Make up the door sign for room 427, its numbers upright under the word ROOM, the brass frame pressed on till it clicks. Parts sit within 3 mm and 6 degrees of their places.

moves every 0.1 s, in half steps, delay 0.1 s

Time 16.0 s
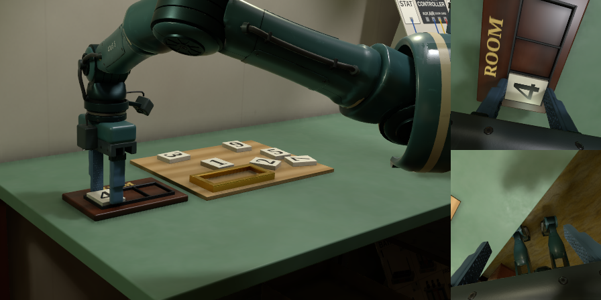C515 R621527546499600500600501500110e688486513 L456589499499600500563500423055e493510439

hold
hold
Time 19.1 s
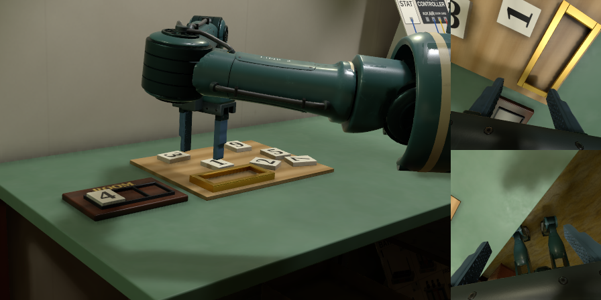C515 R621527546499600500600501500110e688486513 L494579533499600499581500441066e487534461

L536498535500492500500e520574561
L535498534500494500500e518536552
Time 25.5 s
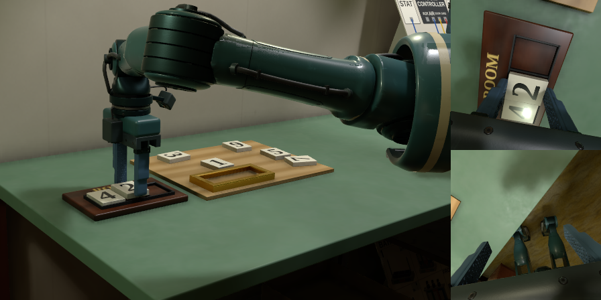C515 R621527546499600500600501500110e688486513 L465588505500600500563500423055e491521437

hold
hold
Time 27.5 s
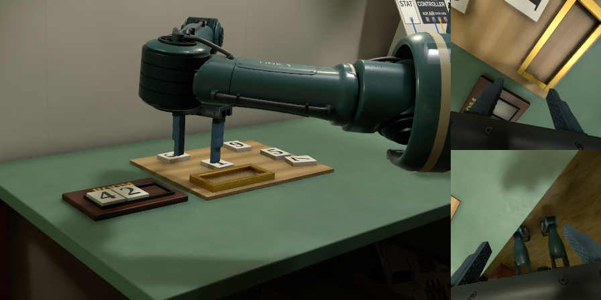C515 R621527546500600500600500500110e688486513 L494580530500600499589500455066e487532456

L586500571502460499500
L585500569500460500500
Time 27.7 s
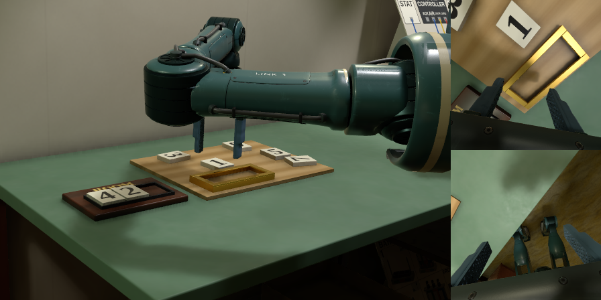C515 R621527546500600500600500500110e688486513 L504580537500600500595500469066e488539466

L585500569500460500500e534540597
L585500569502460499500e541530593
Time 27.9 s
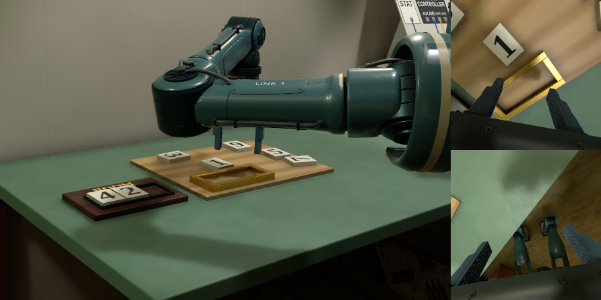C515 R621527546500600500600500500110e688486513 L513580545500600499599500483066e491545477

L585500569502460499500e543510588
L588502570500460500500e546492584
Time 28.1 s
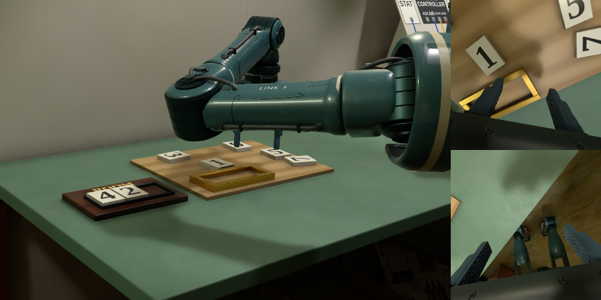C515 R621527546500600500600500500110e688486513 L522580553500600500600500499066e495549488

L585502569501462502500e547476579
L578506564503468501500
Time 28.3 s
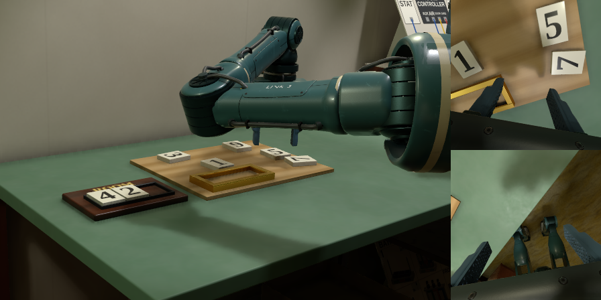C515 R621527546500600500600500500110e688486513 L532580560500600499599500514066e500548497

L566512554502474499500
L542526534500482500500
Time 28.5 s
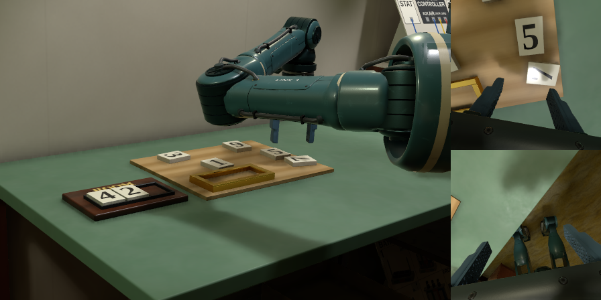C515 R621527546499600500600501500110e688486513 L540580568499600500596501526066e506546505

L519532515502488499500
L504522503
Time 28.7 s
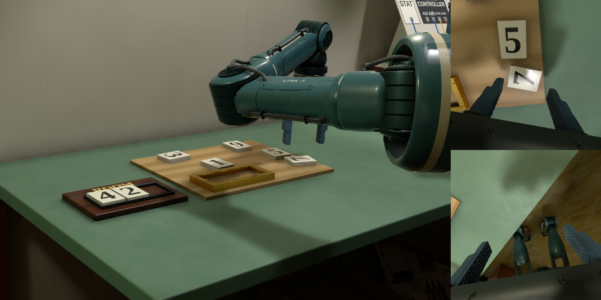C515 R621527546499600500600501500110e688486513 L546583572499600499594501534066e510547510

hold
hold
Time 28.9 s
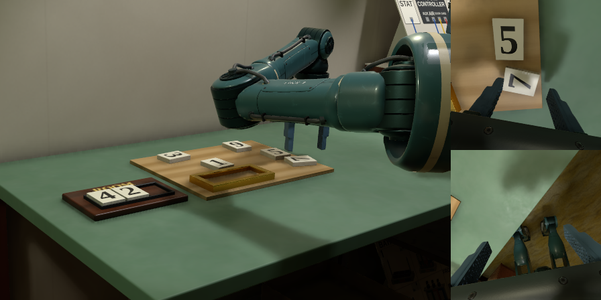C515 R621527546500600500600500500110e688486513 L546586572500600500593500536066e510549510

L495506498500500500500
L491514496
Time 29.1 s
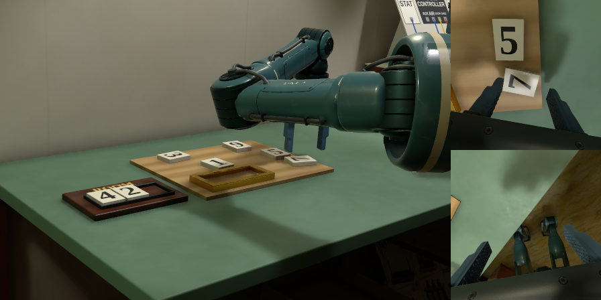C515 R621527546499600500600501500110e688486513 L546586572500600500593500536066e510549510

L491516496
L494512496
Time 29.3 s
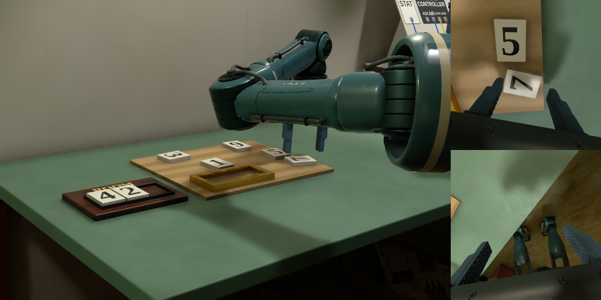C515 R621527546499600500600501500110e688486513 L545587572500600500593500536066e510549509

L496510497
L497508499
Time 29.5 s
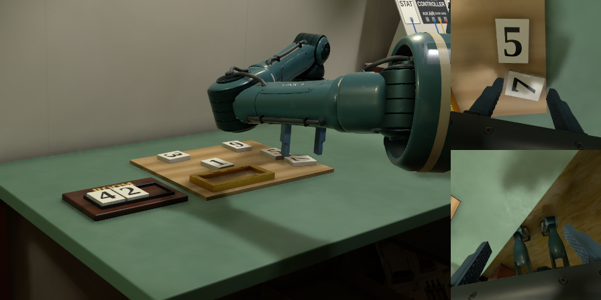C515 R621527546499600500600501500110e688486513 L544589572500600500593500536066e509550508

L498510501
L500514500
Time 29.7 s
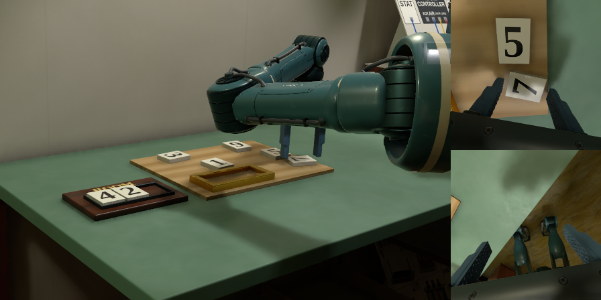C515 R621527546499600500600501500110e688486513 L544589572500600500593500536066e509550508

hold
hold
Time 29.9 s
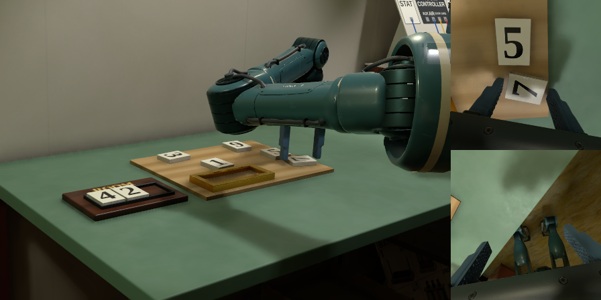C515 R621527546499600500600501500110e688486513 L544591572500600500593500536066e509551508

hold
L500500500500500500478
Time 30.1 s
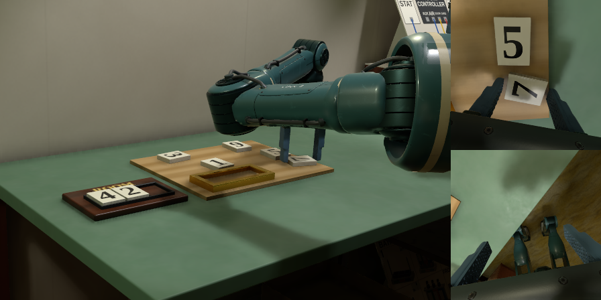C515 R621527546499600500600501500110e688486513 L544591572500600500593500536066e509551508

hold
hold
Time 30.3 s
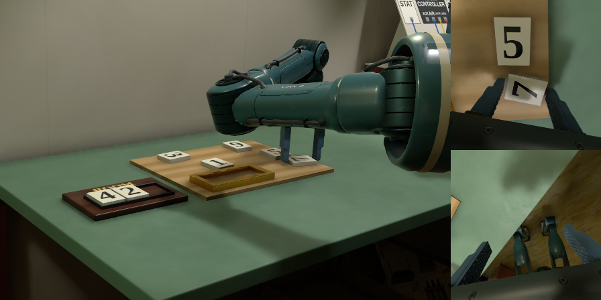C515 R621527546499600500600501500110e688486513 L544591572500600500593500536063e509551508

hold
hold
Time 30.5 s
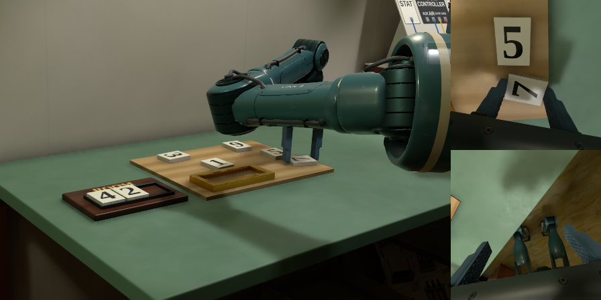C515 R621527546499600500600501500110e688486513 L544591572500600500593500536055e509551508

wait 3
L500480500
L494458496
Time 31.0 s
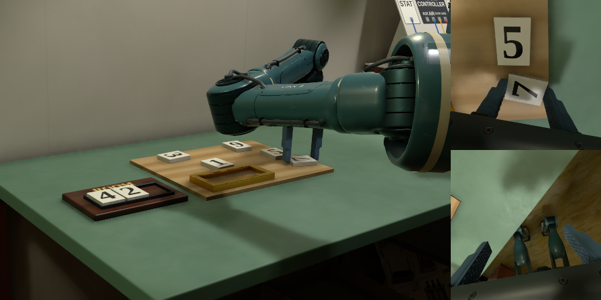C515 R621527546499600500600501500110e688486513 L544591572500600500593500536055e509551508

L473452478500508500500
L447460458500520500500
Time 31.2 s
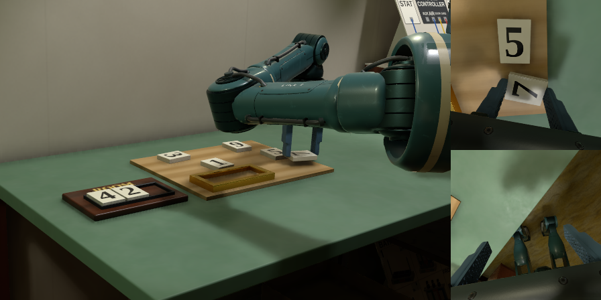C515 R621527546499600500600501500110e688486513 L544587571500600500593500536055e509549508

L430476442500530500500
L421488433498538501500
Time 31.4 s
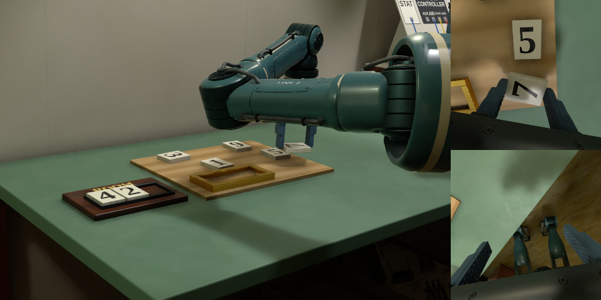C515 R621527546499600500600501500110e688486513 L538582567500600501596500529055e504547503

L418496432497544499500
L416498433497544499500
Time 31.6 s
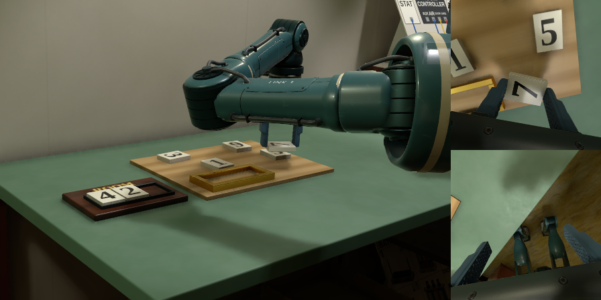C515 R621527546499600500600501500110e688486513 L530581559500600501599500515055e498546495

L415500431498544501500
L417500430498544501500
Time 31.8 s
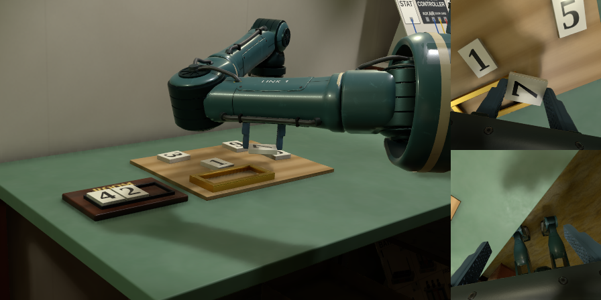C515 R621527546499600500600501500110e688486513 L520581552500600500600500498055e493544485

L417500430500544500500
L415500431500544500500
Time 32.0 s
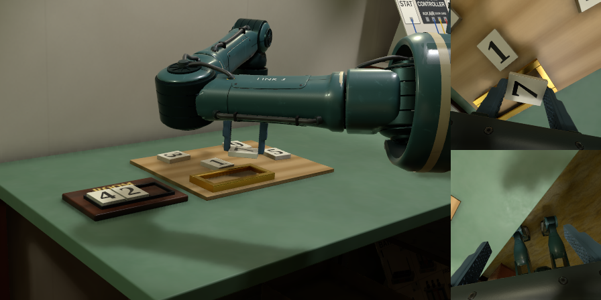C515 R621527546499600500600501500110e688486513 L511581544500600500598500482055e490541475

L415500431498544501500
L417500430498546501500
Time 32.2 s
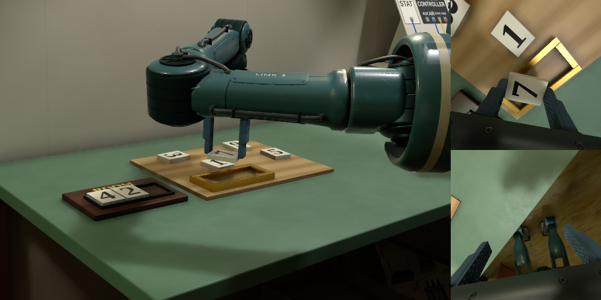C515 R621527546499600500600501500110e688486513 L502581537500600500594500466055e488537464

L417500430500546500500e501470423
L418502432500544500500
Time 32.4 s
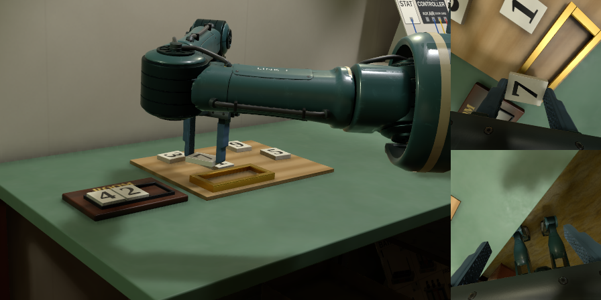C515 R621527546499600500600501500110e688486513 L493581529500600500587500450055e487533455

L423506438500540500500
L433512444498534501500
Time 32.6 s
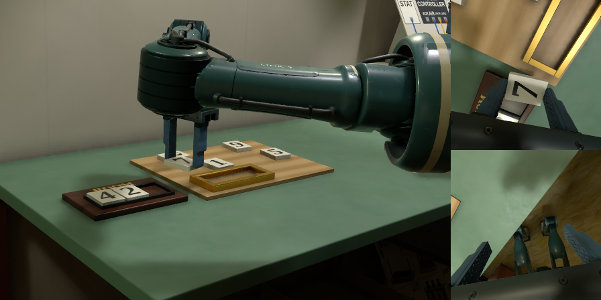C515 R621527546499600500600501500110e688486513 L484581521500600500577500437055e488530447

L458520466498522501500
L480526483500514500500
